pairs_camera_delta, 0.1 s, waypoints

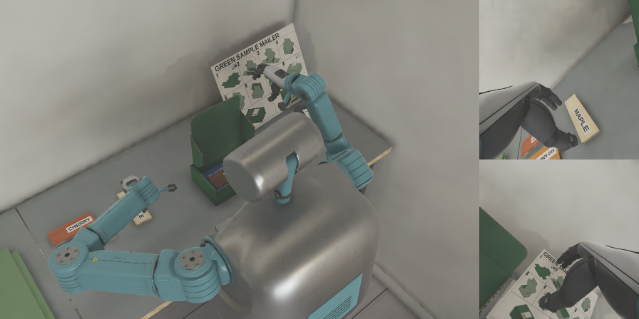R 79 -237 1600, -31 27 91, -53 -85 7, 72, tips 15 4 124, 21 90 125, 4 90 126. L -322 128 1536, -7 59 80, 60 67 -44, 65, tips 15 -7 125, 21 -87 125, 4 -87 126. Base. Camera 2181, 1 -66 -75

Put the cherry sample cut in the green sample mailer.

R: position x=+0 y=+1 z=+1 rotation rx=+0.4 ry=+0.1 rz=+0.0 grip=-1 thumb thumb_x=+0 thumb_y=+0 thumb_z=+0 index index_x=+1 index_y=+0 index_z=+0 middle middle_x=+0 middle_y=+0 middle_z=+0 | L: position x=-30 y=+5 z=-1 rotation rx=-0.6 ry=+0.7 rz=-0.3 grip=-1 thumb thumb_x=+0 thumb_y=+0 thumb_z=+0 index index_x=+0 index_y=+0 index_z=+0 middle middle_x=+0 middle_y=+0 middle_z=+0 | base forward=+0 left=-1 turn_left=+0.0
